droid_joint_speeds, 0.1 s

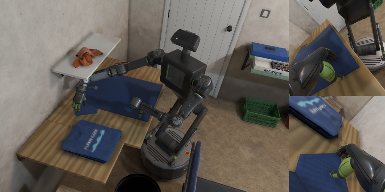R joints 61 35 -34 35 71 -62 -45, 651 -409 36, -1 -1 -100, 89 45 -1, 59, tips 15 10 125, 21 84 125, 4 85 125, -12 85 122, -28 87 109. L joints 54 5 -67 83 88 -96 -78, 334 -73 40, 0 0 -100, 87 49 0, 52, tips 15 -13 124, 21 -80 125, 4 -80 125, -12 -81 122, -27 -83 109. Torso joints 411. Base. Camera 1257 836 1327, -55 -53 -65, -74 67 7

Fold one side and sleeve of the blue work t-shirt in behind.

[-0.02, 0.01, 0.00, 0.05, -0.01, 0.00, 0.04, 0.38, 0.000, 0.000, 0.000, 0.000, 0.000, 0.000, 0.000, 0.000, 0.000, 0.000, 0.000, 0.000, 0.000, 0.000, 0.000, 0.00, 0.01, 0.01, 0.01, 0.01, -0.01, 0.00, 0.46, 0.000, 0.000, 0.000, 0.000, 0.000, 0.000, 0.000, 0.000, 0.000, 0.000, 0.000, 0.000, 0.000, 0.000, 0.000, 0.000, 0.000, 0.000, 0.00]
